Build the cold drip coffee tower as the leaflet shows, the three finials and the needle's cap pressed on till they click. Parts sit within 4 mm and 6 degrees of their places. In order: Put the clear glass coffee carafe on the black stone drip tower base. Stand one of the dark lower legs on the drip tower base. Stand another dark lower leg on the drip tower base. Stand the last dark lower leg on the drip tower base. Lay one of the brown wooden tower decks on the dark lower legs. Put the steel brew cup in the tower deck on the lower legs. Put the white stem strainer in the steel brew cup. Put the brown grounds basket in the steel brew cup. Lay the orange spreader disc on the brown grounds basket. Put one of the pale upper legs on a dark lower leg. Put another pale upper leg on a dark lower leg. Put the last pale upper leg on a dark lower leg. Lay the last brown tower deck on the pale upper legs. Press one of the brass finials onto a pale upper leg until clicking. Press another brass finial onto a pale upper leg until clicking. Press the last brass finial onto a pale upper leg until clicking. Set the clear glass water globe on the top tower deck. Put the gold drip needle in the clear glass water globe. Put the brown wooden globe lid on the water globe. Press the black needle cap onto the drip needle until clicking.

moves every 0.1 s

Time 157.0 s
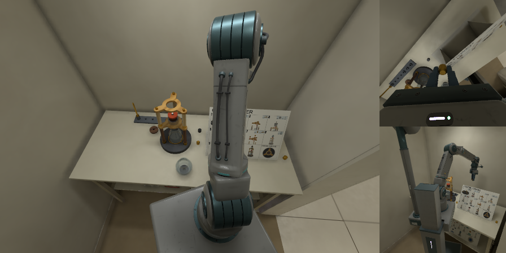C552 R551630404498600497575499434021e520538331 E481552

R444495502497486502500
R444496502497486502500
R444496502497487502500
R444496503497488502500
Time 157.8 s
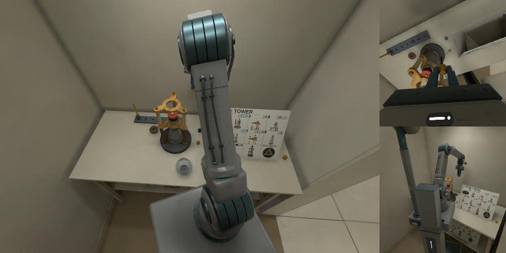C552 R504626406496599488594499467021e506539331 E481552

R446499504498491501500
R452501503499494501500
R460504503499496501500
R471508502
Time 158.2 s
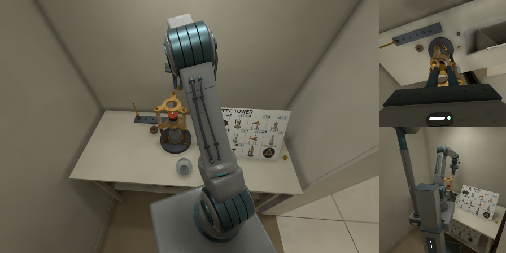C552 R484626408497599485597500476021e499543333 E481552

R482509502
R492507501
R497503500
hold
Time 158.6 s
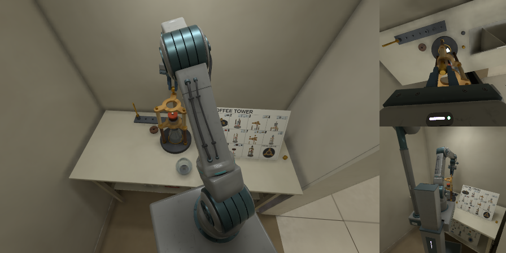C552 R479628408496599485597500477021e497545335 E481552

hold
hold
R501503500
R501505500501500499500
R501507500
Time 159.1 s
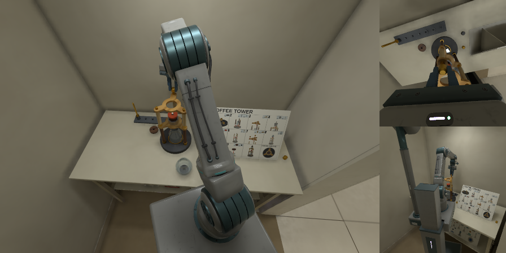C552 R479629408497599485597500477021e496545334 E481552

R500507500
R500507500
R500507500
R500507500
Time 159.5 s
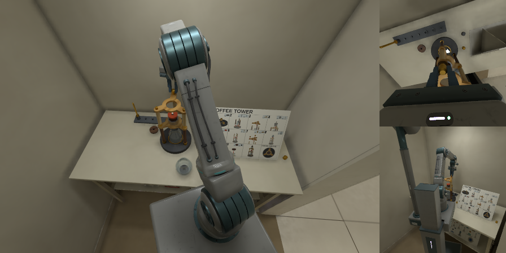C552 R479632408497599486597499477021e496546335 E481552

R500507500
R500507500
R500507500
R500507499
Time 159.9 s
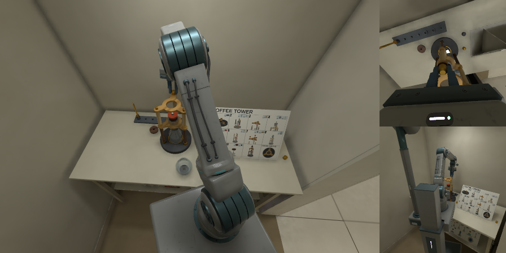C552 R479634409497599486597499477021e496546336 E481552

R500509499
R500511500
R500514500499500500500
R500515500
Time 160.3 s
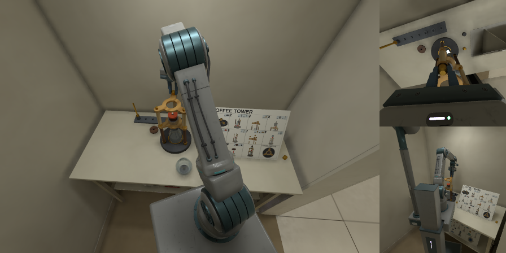C552 R479635409497599486597500476022e496547336 E481552

R500516499
R500501500
hold
hold
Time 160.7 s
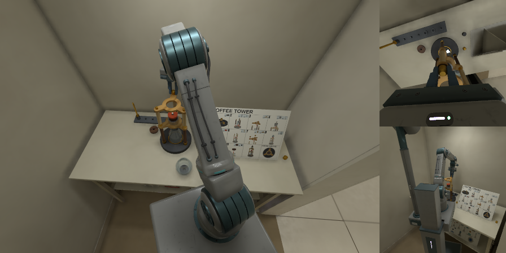C552 R479635408497599485597499476021e496547336 E481552

hold
hold
hold
R500500499500500500519
hold
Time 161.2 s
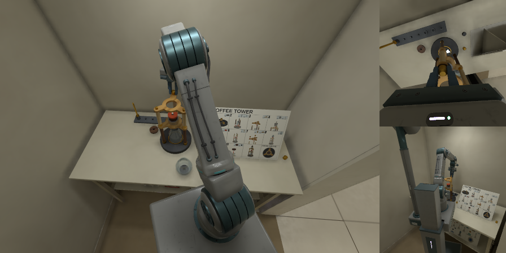C552 R479635408497599485597499477021e496547336 E481552

hold
hold
hold
hold
R501490500
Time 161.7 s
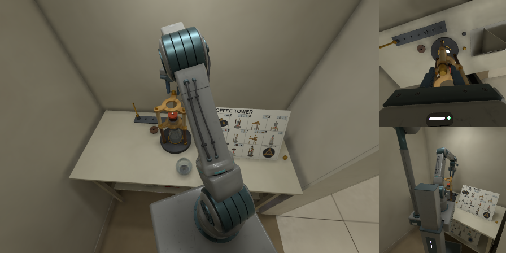C552 R479635408497599485597499477040e496546336 E481552

R503478499
R507471496500501500500
R511472493500503500500
R516478490500504500500
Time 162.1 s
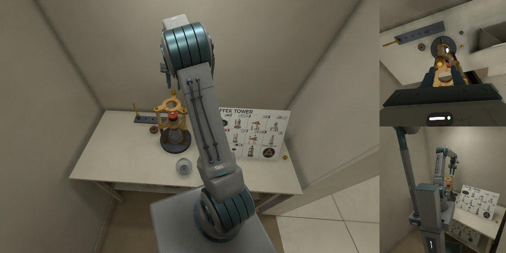C552 R481624407497599486597500475040e498542332 E481552

R521485486500505500500
R531494480501508500500
R540500475501510499500
R545507471501512499500
